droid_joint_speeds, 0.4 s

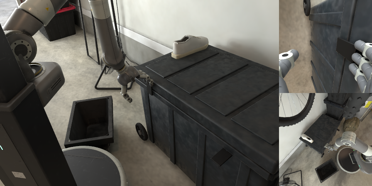R joints 30 54 -3 124 14 -27 13, 468 -298 551, 31 -30 -90, 64 -64 43, 120, tips 0 -73 176, 30 71 178, 0 71 177, -30 70 178. Torso joints 612. Camera -567 -595 1273, 79 23 -57, 20 -97 -10

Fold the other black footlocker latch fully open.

[0.00, 0.02, 0.00, -0.01, 0.01, -0.02, 0.01, 0.21, 0.000, 0.000, 0.000, 0.000, -0.004, 0.003, 0.000, -0.003, 0.001, 0.000, 0.000, 0.000, -0.001]
